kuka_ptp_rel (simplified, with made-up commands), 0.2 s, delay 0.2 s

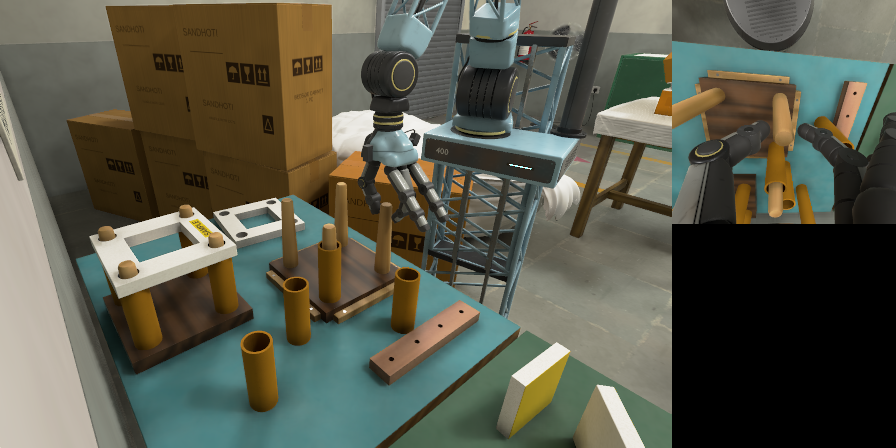R joints -6 16 -14 135 15 29 -99, 500 -38 1077, 2 6 -100, 22 97 6, 37, tips 0 -31 176, 30 125 157, 0 29 178, -30 124 157. Torso joints 628. Base. Camera 1185 343 1453, -70 -53 -47, -60 80 0

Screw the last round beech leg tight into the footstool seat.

PTP_REL {A1 0.83, A2 0.09, A3 0.90, A4 -0.24, A5 -0.89, A6 0.46, A7 -7.16}
GRIP(21.0)
SET_thumb({thumb_x 0.0, thumb_y 3.1, thumb_z 0.0})
SET_middle({middle_x 0.0, middle_y -3.6, middle_z 0.0})
